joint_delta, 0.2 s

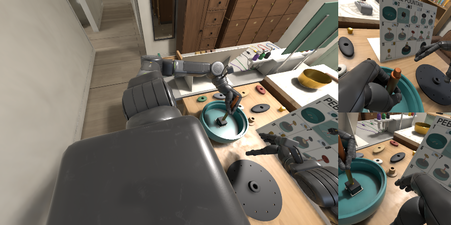R joints 72 21 -89 107 -134 51 -100, 402 120 137, -19 43 -88, 91 42 0, 96, tips 15 -12 123, 21 106 124, 4 106 125, -13 107 122, -28 104 102. L joints 11 70 -20 98 122 -56 1, 386 288 142, -31 -75 -58, -95 28 14, 0, tips 15 -39 124, 17 -49 125, 6 -45 63, -10 -43 56, -22 -42 51. Torso joints 386. Base. Head 75 56. Camera 10 71 606, 14 53 -83, 96 -26 0

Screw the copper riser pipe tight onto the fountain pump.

Rt500500500 L498501500503500503501500t501490497i501508496r500500500l500500500 B500500500
